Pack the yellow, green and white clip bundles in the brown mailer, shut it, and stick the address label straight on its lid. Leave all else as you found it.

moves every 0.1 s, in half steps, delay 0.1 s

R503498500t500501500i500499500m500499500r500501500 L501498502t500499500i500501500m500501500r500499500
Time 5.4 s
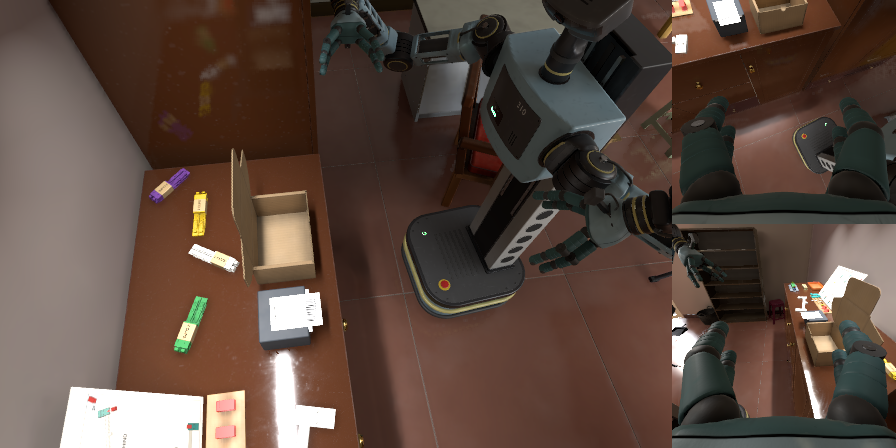C559 R509656451506517402400501494112t519434631i519566631m481566631r481434631e550706525 L594663344436573523525492596112t519566631i519434631m481434631r481566631e681679336

R512508499506502501500t500512500i500488500m500488500r500512500 L513502498499494496500t500488500i500512500m500512500r500488500
R529522496514504499500 L533506491497486490500
R547538493523508501500t500511500i500489500m500489500r500511500 L553510484495478484500t500489500i500511500m500511500r500489500
R560550491530510500500t500510499i500490499m500490499r500510499 L568512478492472479500t500489500i500511500m500511500r500489500
R562552490532510499500t500511500i500490500m500490500r500510500 L568512478492470476500t500489500i500511500m500511500r500489500
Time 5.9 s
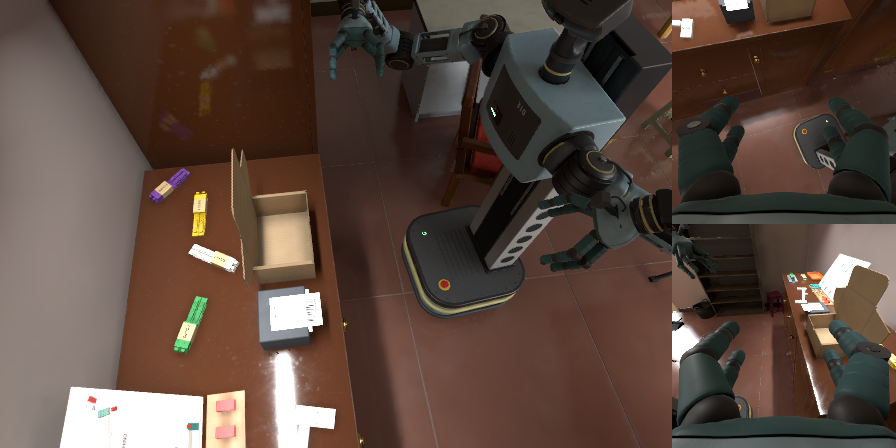C559 R512660450504523403400501497093t519446631i519555632m481555632r481445632e552706528 L598664342438576518519492598094t519554631i519445631m481445631r481555631e683679338

R553548491529508499500t500511500i500489500m500489500r500511500 L561512478494474478500t500489500i500511500m500511500r500489500
R537534493522506499500t500512500i500489500m500489500r500511500 L543510484495480484500t500489500i500511500m500511500r500489500
Rt500512500i500489500m500489500r500511500 L524506492t500489500i500511500m500511500r500489500
Rt500510500i500489500m500489500r500511500 Lt500490500i500511500m500511500r500489500
Rt500505500i500496500m500496500r500504500 Lt500495500i500504500m500504500r500496500
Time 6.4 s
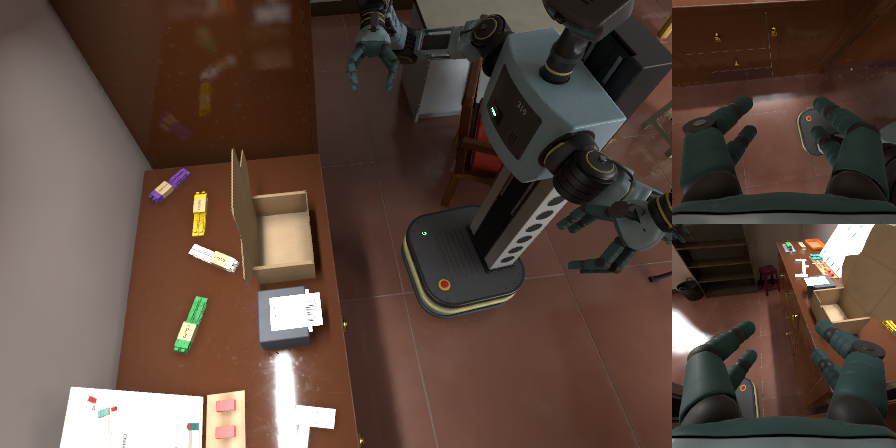C559 R522669449498541409400502503058t519464631i519539631m481539631r481461631e555706534 L609666338447584505501495600059t519536631i519461631m481461631r481539632e687678343

R503500500t500503500i500495500m500495500r500505500 Lt500497500i500505500m500505500r500495500
Rt500503499i500496499m500496499r500504499 Lt500496499i500505499m500505499r500495499
Rt500509498i500486497m500486497r500514497 Lt500490498i500515497m500515497r500485497
Rt500504499i500494499m500494499r500506499 Lt500495499i500507499m500507499r500493499
R504498502t500498500i500501500m500501500r500499500 L503498500t500502500i500499500m500499500r500501500
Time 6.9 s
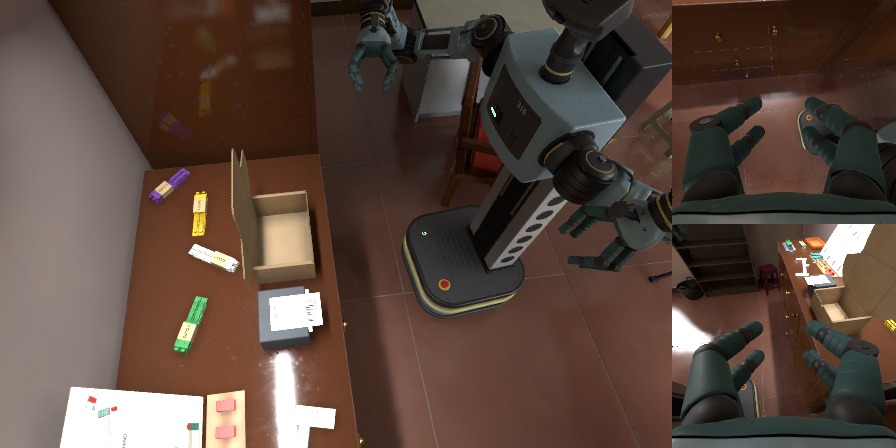C559 R522669448498541409400502503039t519473630i519528630m481528630r481472630e555706534 L609666338447585505501495600039t519527630i519472630m481472630r481528630e688678343

Rt500495501i500505501m500505501r500495501 L504498502
Li500495501m500495501
hold
hold
hold
B500502498
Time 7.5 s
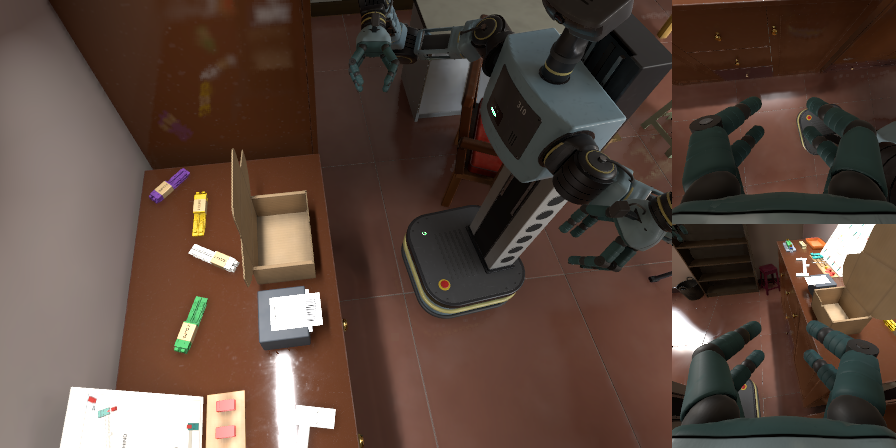C559 R522669449498541409400502503046t519469631i519531631m481531631r481469631e555706534 L610666338447585505501495600046t519531631i519469631m481469631r481531631e688678344

B500506493
B499511486
B499517478
B499523471
R503498498 B498528464
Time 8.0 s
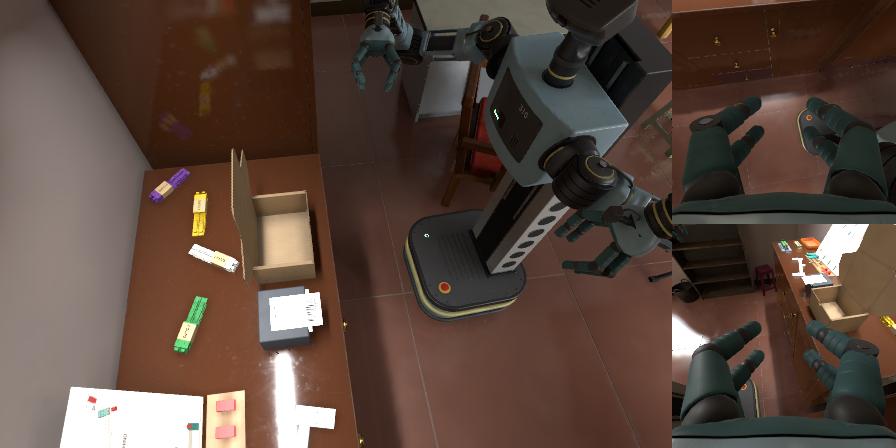C559 R524669449493541409400502508046t519469631i519531631m481531631r481469631e560706533 L606666335447585507506495600046t519531631i519469631m481469631r481531631e685678337

B498533458
B498538451
B499543446
B499547440
B499551435
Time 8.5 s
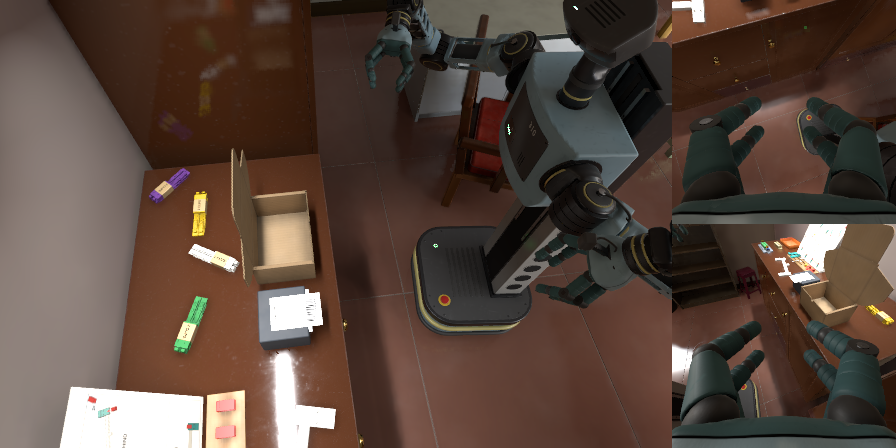C559 R530669450479541411403502523046t519469631i519531631m481531631r481469631e579706526 L593666324449585515521495598046t519531631i519469631m481469631r481531631e670678313

B499554431
B499557427
B499560423
B499563420
B500564418
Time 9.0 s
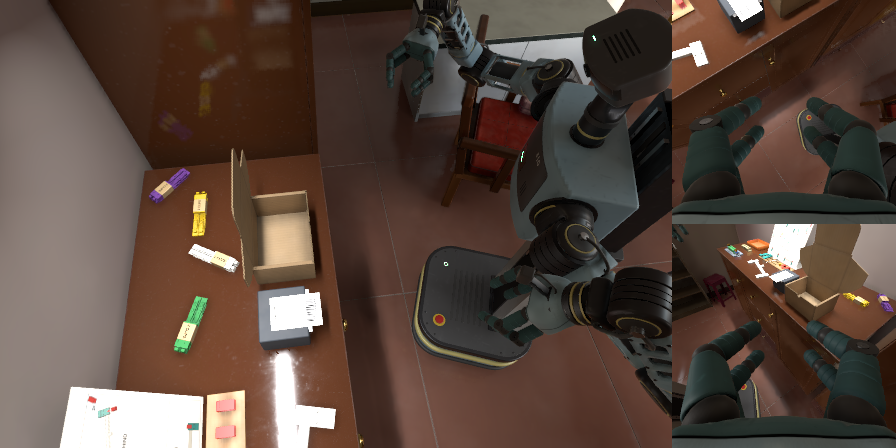C559 R541669448454541421414502551046t519469631i519531631m481531631r481469631e608706509 L565666309456585530549495587046t519531631i519469631m481469631r481531631e639678279

B500565417
B499566416
B499567415
B500567415
B500566416
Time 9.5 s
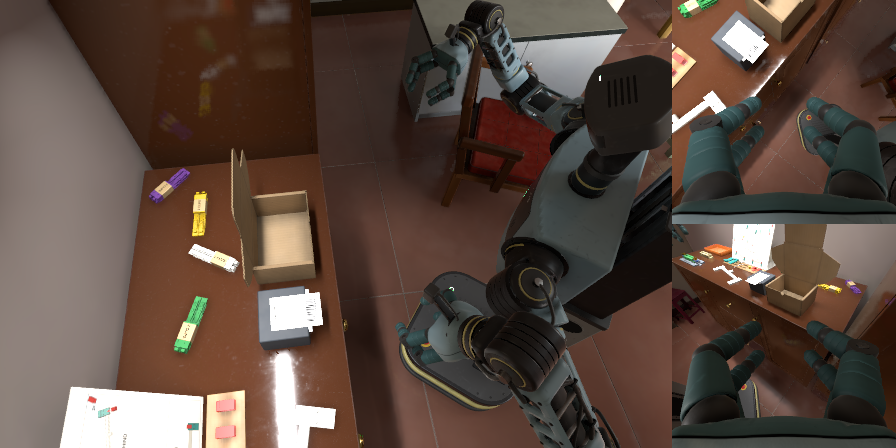C559 R552669442432541439434501575046t519469631i519531631m481531631r481469631e634706480 L531666303467585542573495568046t519531631i519469631m481469631r481531631e593678252

B500564418
B499562420
B499560423
B499558426
B499555430
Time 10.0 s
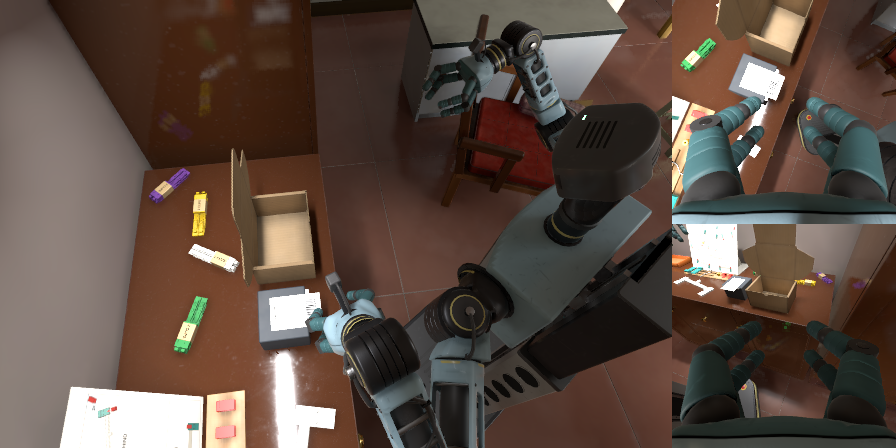C559 R559669435418541460457502590046t519469631i519531631m481531631r481469631e649706445 L501666307480585549589495545046t519531631i519469631m481469631r481531631e542678240

B499551435
B499547440
B499543445
B498539451
B498534457
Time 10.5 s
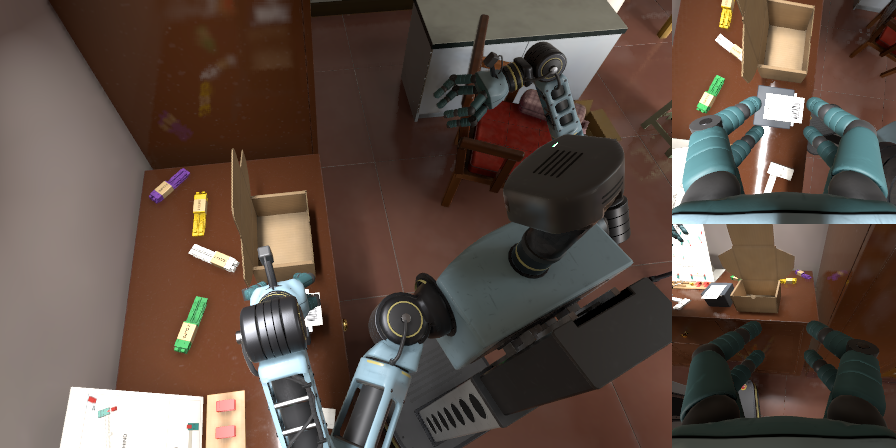C559 R563669427411541482481502598046t519469631i519531631m481531631r481469631e654706416 L474666317493585553598495521046t519531631i519469631m481469631r481531631e500678242

B499528463
B499523470
B499518477
B499512485
B499506492
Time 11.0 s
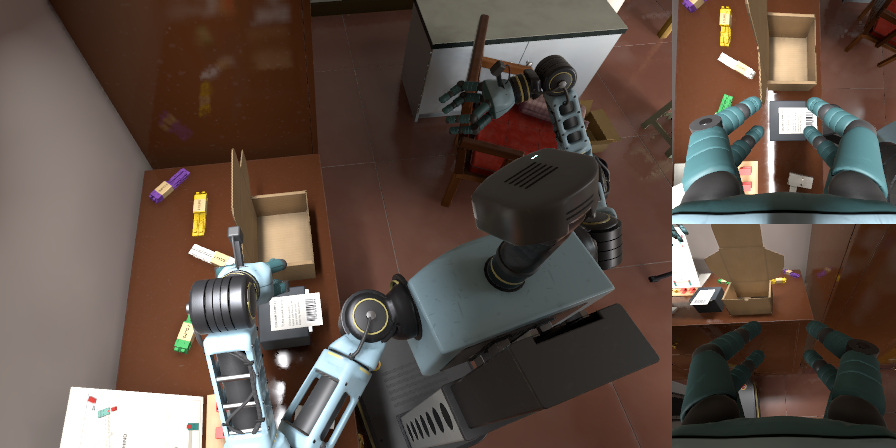C559 R565669423409541493493502600046t519469631i519531631m481531631r481469631e653706400 L464666325499585553599495510046t519531631i519469631m481469631r481531631e478678247

hold
hold
hold
hold
hold
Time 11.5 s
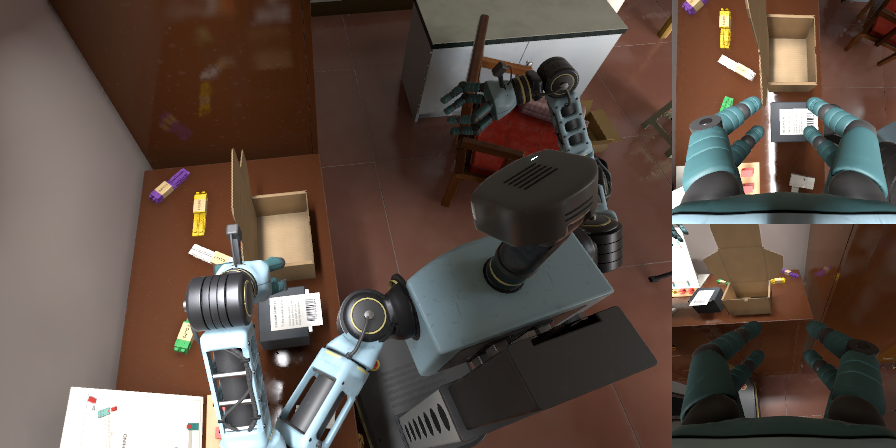C559 R565669423409541493493502600046t519469631i519531631m481531631r481469631e653706398 L464666325500585553599495509046t519531631i519469631m481469631r481531631e476678248

L479506505494490499500
L455514513489478495500
L432522522482468493500
L418528527479462491500
L411532530479458491500
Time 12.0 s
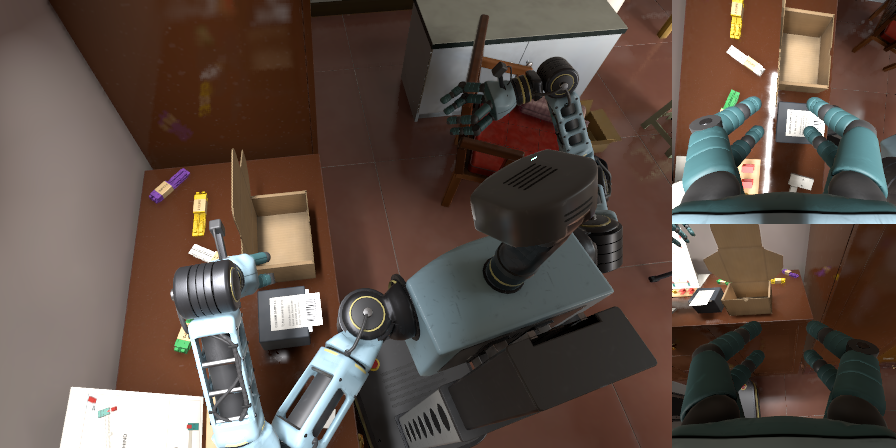C559 R565669423409541493493502600046t519469631i519531631m481531631r481469631e653706398 L456669327496588547597493521046t519531631i519469631m481469631r481531631e475674249

L410536533480456490500
L415542537480456490500
L422550542480456490500
L429560549480454490500
L440568556483454490500e450478557
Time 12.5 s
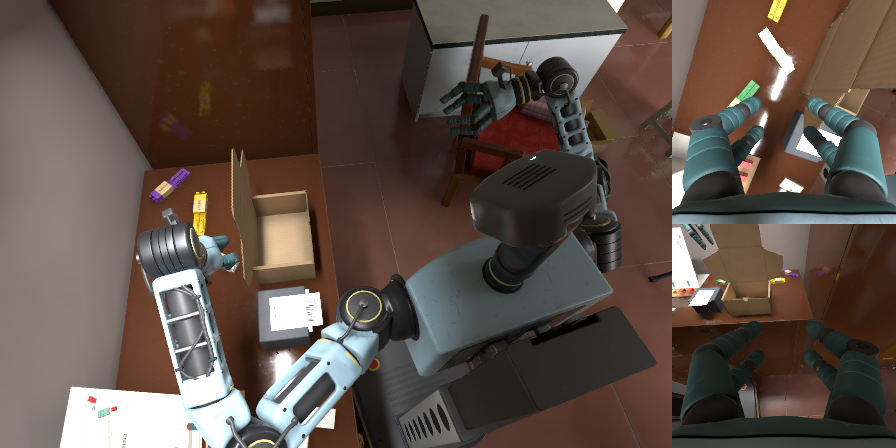C559 R565669423409541493493502600046t519469631i519531631m481531631r481469631e653706398 L439676334493594533587490548046t519531631i519469631m481469631r481531631e468664255

L449576562484454492500e446492562
L458582568484454495500
L468586575484452495500
L476592579485452496500
L481598583485454496500
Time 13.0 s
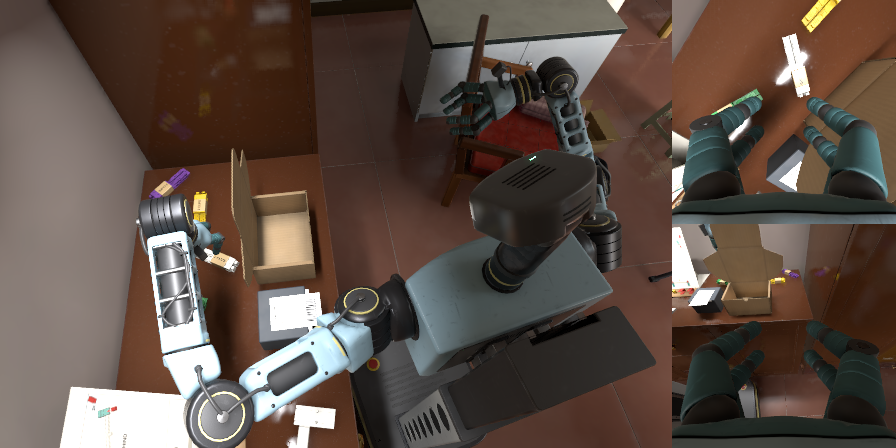C559 R565669423409541493493502600046t519469631i519531631m481531631r481469631e653706398 L427694349492598516563493577046t519531631i519469631m481469631r481531631e456661269

L484602581485456496500
L489600567488462497500
L492590550490472497500
L498560528
L501530512498492501500
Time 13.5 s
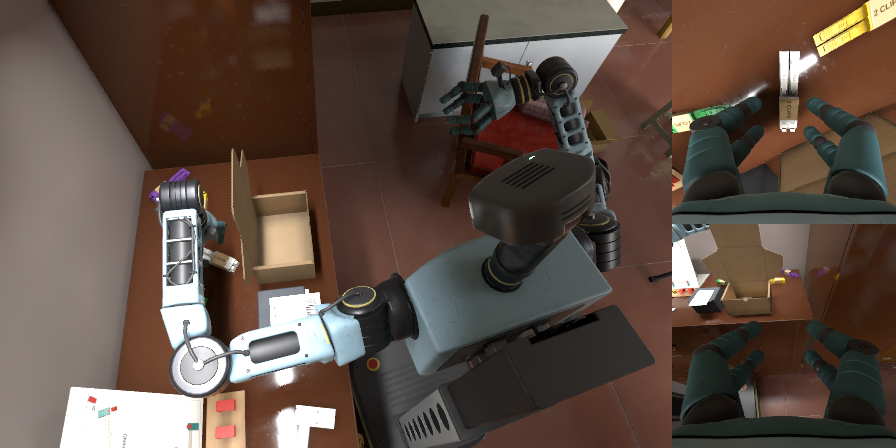C559 R565669423409541493493502600046t519469631i519531631m481531631r481469631e653706398 L424713362492600504541499591046t519531631i519469631m481469631r481531631e446670286

L502508503
hold
hold
hold
L498498504500510500500
L494498509500522500500
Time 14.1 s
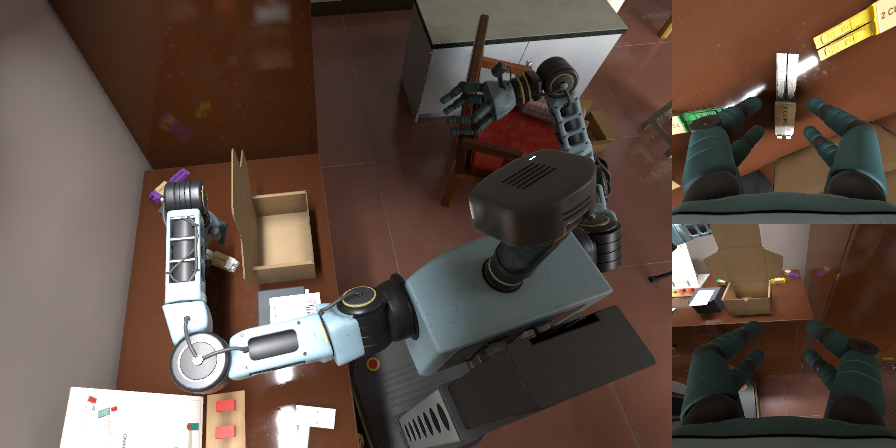C559 R565669423409541493493502600046t519469631i519531631m481531631r481469631e653706398 L424716364492600503538500593046t519531631i519469631m481469631r481531631e446672288

L489498515500534503500
L487498519500540503500
L484498522499544506500
L484498522501546504500
L484498522501546504500
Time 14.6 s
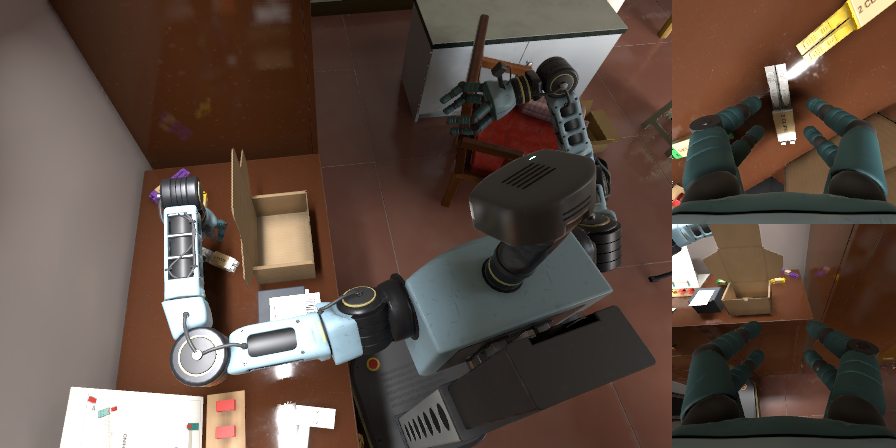C559 R565669423409541493493502600046t519469631i519531631m481531631r481469631e653706398 L421716367492600504558501582046t519531631i519469631m481469631r481531631e445674292

L485498521501546504500
L485496521499546506500
L484496522499546506500
L484496522501546504500
L484498522501544504500
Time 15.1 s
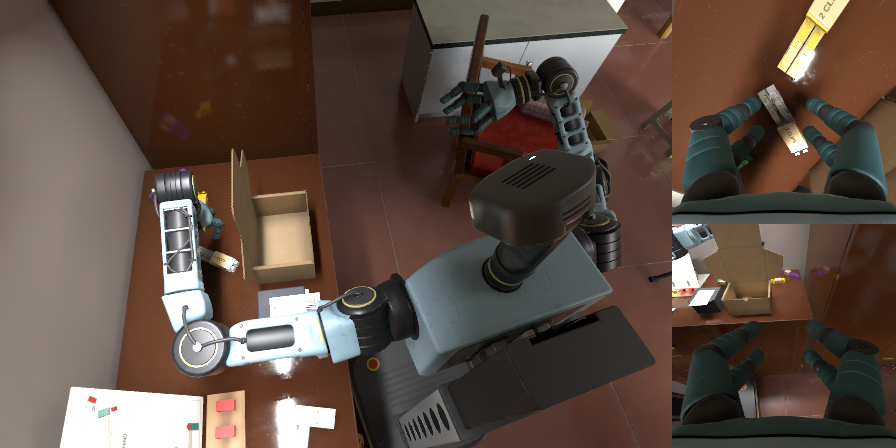C559 R565669423409541493493502600046t519469631i519531631m481531631r481469631e653706398 L418716372491599507581504558046t519531631i519469631m481469631r481531631e444678296

L485498521501546504500
L485498521501546504500
L485498521502544503500
L485498521502542503500
L487498517502536503500
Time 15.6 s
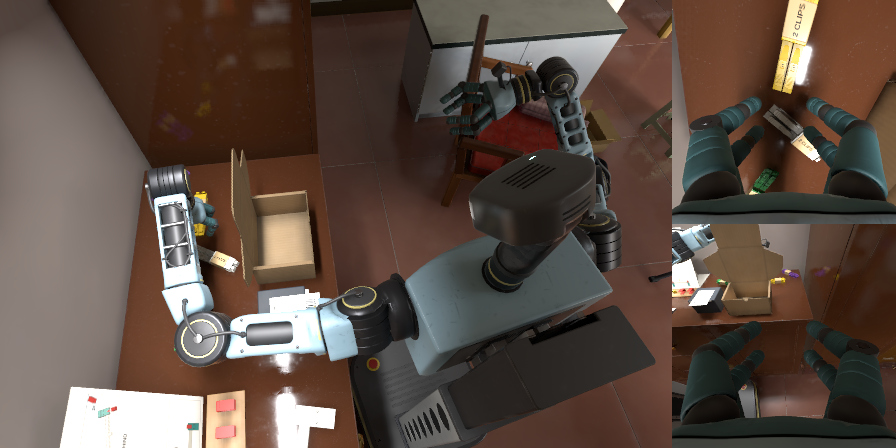C559 R565669423409541493493502600046t519469631i519531631m481531631r481469631e653706398 L414716377491599511596505528046t519531631i519469631m481469631r481531631e443681301

L489498513502530503500
hold
L500498503501510502500
hold
hold
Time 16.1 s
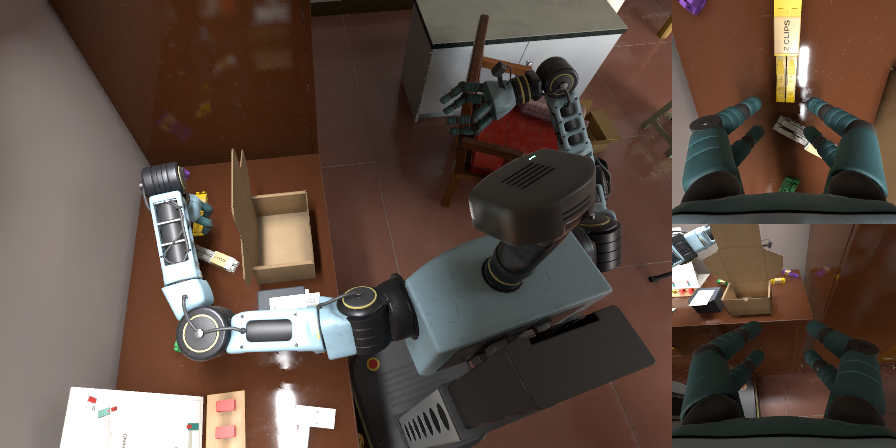C559 R565669423409541493493502600046t519469631i519531631m481531631r481469631e653706398 L412716380492599513599507509046t519531631i519469631m481469631r481531631e443682304

L502498499
hold
L499500516506500501500
L495506544514500502500
L491520566521500502500
L490538574521500502500
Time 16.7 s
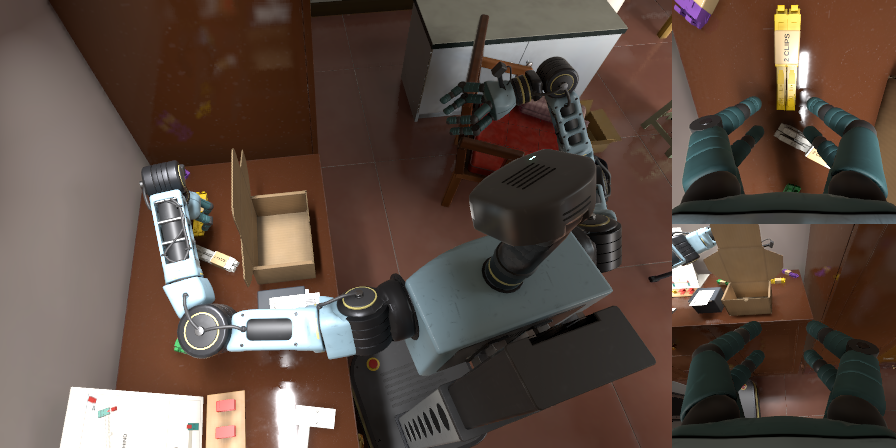C559 R565669422409541493493502600046t519469631i519531631m481531631r481469631e653706398 L411716382492598516599507509046t519531631i519469631m481469631r481531631e443683305

L490552564517500503500
L491560546511500502500e503518525
L496552528
L498532511
hold
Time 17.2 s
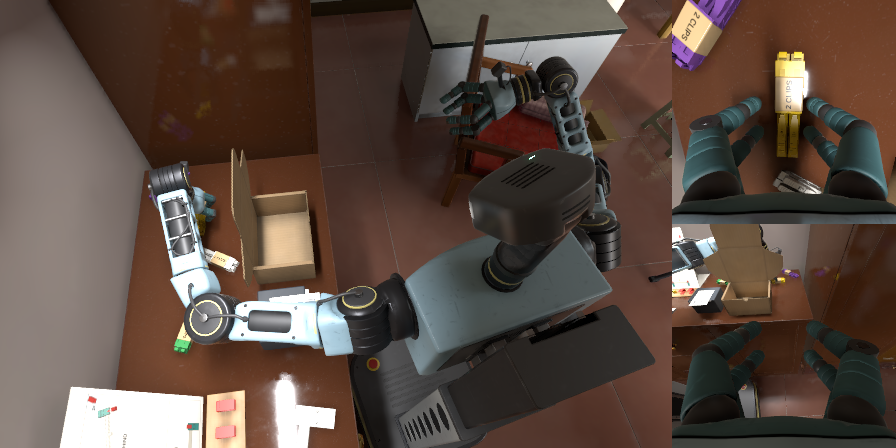C559 R565669423409541493493502600046t519469631i519531631m481531631r481469631e653706398 L409727395491596526599506509046t519531631i519469631m481469631r481531631e444687311

hold
hold
Lt500495500i500506500m500506500r500495500
Lt500489500i500512500m500512500r500488500
Lt500489500i500512500m500512500
Lt500489500i500511500m500511500r500488500
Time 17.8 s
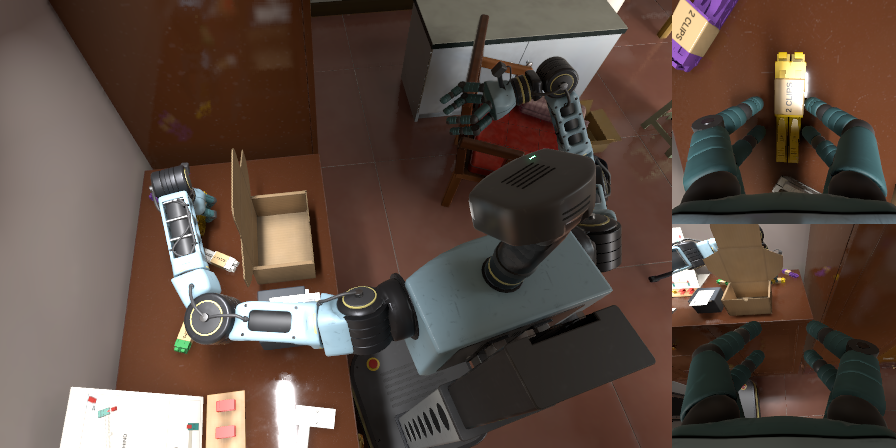C559 R565669423409541493493502600046t519469631i519531631m481531631r481469631e653706398 L408728396491596527599507510038t519527631i519473631m481473631r481528631e444687311

Lt500498500i500505499m500505499r500495499
Lt500495498i500510496m500511496r500490497
L502498499t500492496i500516493m500517493r500485494
L502490496i500514494
L504476492i500508497r500485494
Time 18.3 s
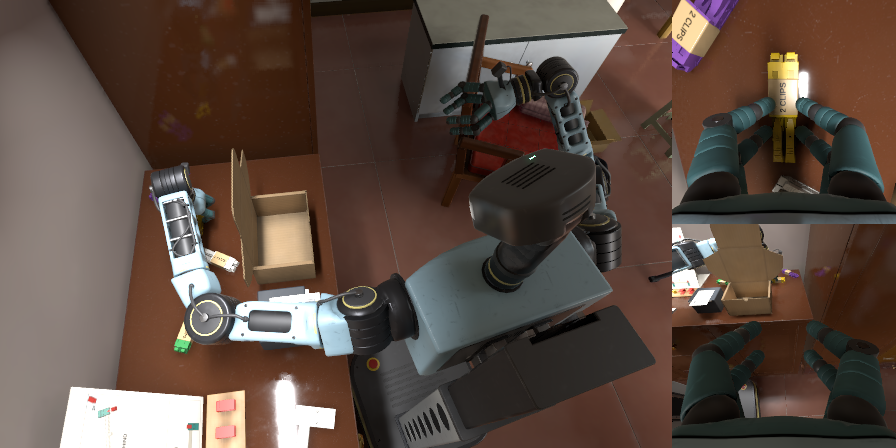C559 R565669423409541493493502600046t519469631i519531631m481531631r481469631e653706398 L408728396491596527599507510020t519519630i519483629m481479631r481521631e444687311

L505456486t500495499i500509497m500515495r500485495
L507438482
L509430479
L510434480
L507452485m500514495
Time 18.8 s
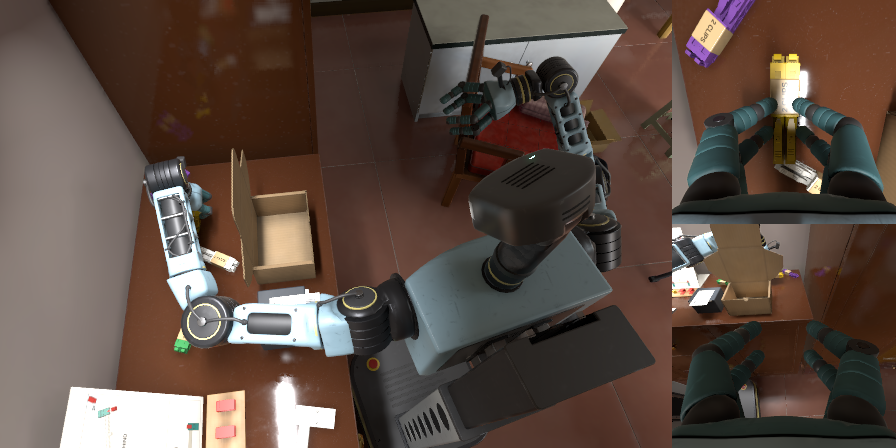C559 R565669423409541493493502600046t519469631i519531631m481531631r481469631e653706398 L409718393491596527599507510014t519516629i519486629m481480631r481522631e444685310

hold
hold
hold
hold
L514480472500502500500
L527462446500504500500
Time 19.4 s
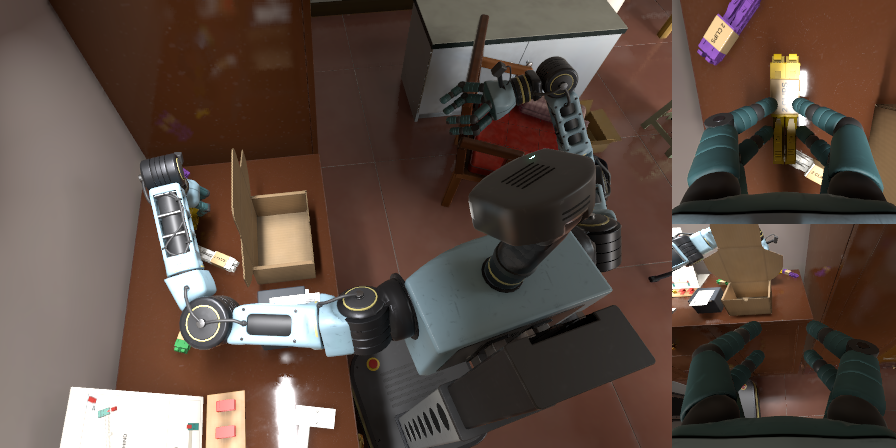C559 R565669423409541493493502600046t519469631i519531631m481531631r481469631e653706398 L410714391491596527599507510014t519516629i519486629m481480630r481522631e443684309

L539444417500506500500
L546434400502508499500
L550428392502508499500
L553426390500508497500
L553426390499506498500e545430393
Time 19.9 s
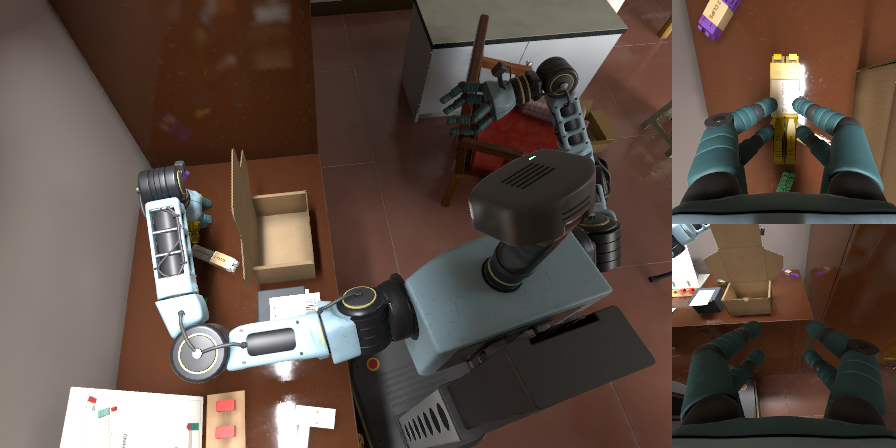C559 R565669422409541493493502600046t519469631i519531631m481531631r481469631e653706398 L417703376491596528600507506014t519516629i519486629m481480630r481522631e445673291

L553426390499506498500
L553428390499506498500
L552428388500506497500
L553428390500506497500
L556428390499506498500
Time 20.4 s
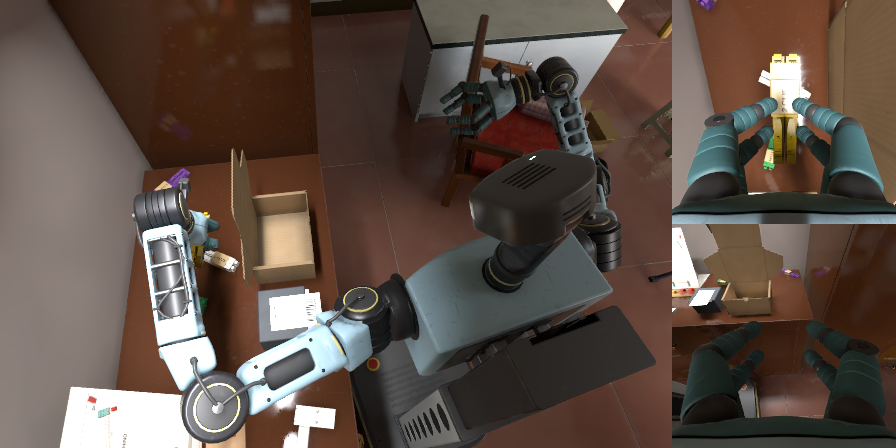C559 R565669423409541493493502600046t519469631i519531631m481531631r481469631e653706398 L427688354492595529600507501014t519516629i519486629m481480630r481522631e456661270

L561430394498506497500
L569432398496506498500
L585438413493506498500
L601448431490504497500
L615468468486502498500r500485495
